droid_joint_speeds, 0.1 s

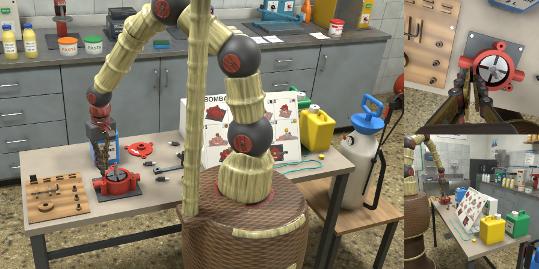R joints -45 14 38 95 0 32 26, 402 371 117, 1 1 -100, 32 -95 0, 4. Torso joints 295. Base. Camera -930 528 1012, 81 -32 -50, -33 -94 6

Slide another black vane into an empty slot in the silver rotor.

[0.17, -0.20, 0.12, 0.27, 0.13, -0.23, 0.48, 1.00, 0.000, 0.000, 0.000, 0.00]
